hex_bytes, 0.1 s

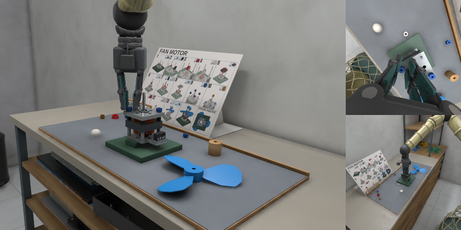R -110 186 831, 0 100 0, 100 0 -5, 18. Camera 326, 1 26 97, 100 -3 0

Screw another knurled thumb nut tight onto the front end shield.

8247E87FF800800802D71
